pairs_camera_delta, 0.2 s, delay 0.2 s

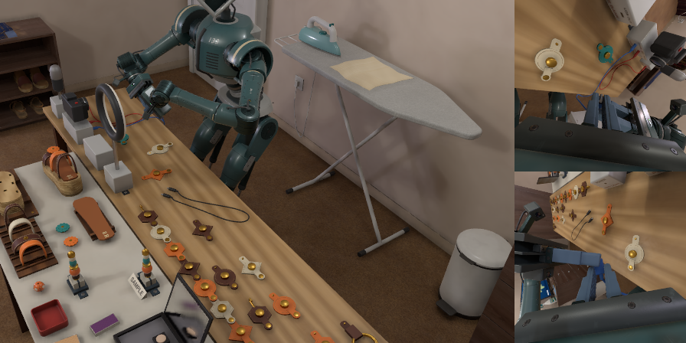R -411 -246 2069, 46 88 -12, -62 42 66, 16. L -414 -231 2046, -45 23 86, -65 -74 -14, 8. Base. Camera 1211, 5 -81 -59

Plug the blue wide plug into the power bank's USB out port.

R: position x=+0 y=+0 z=+0 grip=-16 | L: position x=+0 y=+0 z=+0 grip=+14 | base forward=+0 left=+0 turn_left=+0.0
